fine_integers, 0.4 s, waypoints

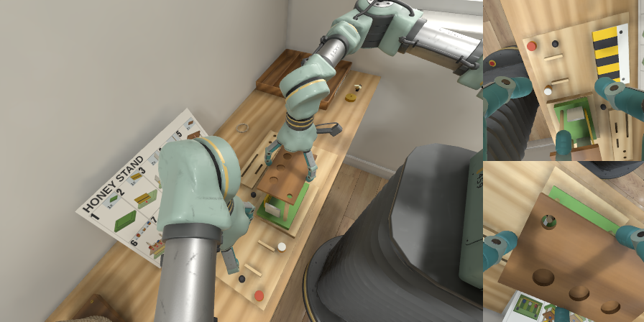R 447 -10 218, 0 0 -100, -4 100 0, 110, tips 0 -58 147, 57 31 147, -58 31 147. L 459 274 290, 0 0 -100, 96 29 0, 70, tips 0 43 147, 37 -21 147, -37 -21 147. Base. Camera 328 350 728, 39 -46 -80, -84 -54 -10
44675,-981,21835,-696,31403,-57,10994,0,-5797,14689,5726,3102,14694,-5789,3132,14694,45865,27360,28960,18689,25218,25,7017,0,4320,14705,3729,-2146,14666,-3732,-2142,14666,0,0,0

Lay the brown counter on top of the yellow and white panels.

44938,-944,18128,-701,31420,119,9551,0,-5469,14696,4435,2773,14795,-4589,2932,14794,45865,27366,28960,18688,25217,28,7005,0,4316,14710,3753,-2113,14674,-3755,-2109,14674,-1,-1,2
